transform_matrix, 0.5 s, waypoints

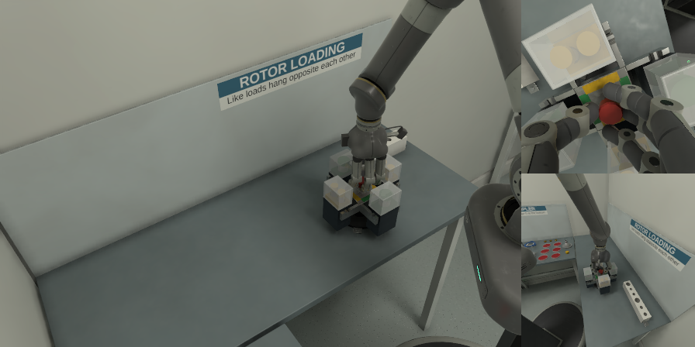R 348 -340 140, 0 0 -100, -24 97 0, 27, tips 0 -23 176, 30 2 176, 0 27 178, -30 3 176. Base. Camera 412 621 980, 17 -74 -65, -98 -17 -6
matrix: -0.970 -0.242 -0.004 0.348 -0.242 0.970 0.003 -0.340 0.003 0.004 -1.000 0.140; gripper: 0.027; thumb: 0.000 -0.023 0.176; index: 0.030 0.002 0.176; middle: 0.000 0.027 0.178; ring: -0.030 0.003 0.176
base: 0.000 0.000 0.000

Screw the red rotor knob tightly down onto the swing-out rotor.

matrix: -0.670 0.742 -0.001 0.345 0.742 0.670 0.001 -0.339 0.002 0.000 -1.000 0.140; gripper: 0.011; thumb: 0.000 -0.003 0.168; index: 0.030 -0.004 0.173; middle: 0.000 0.007 0.172; ring: -0.030 -0.003 0.173
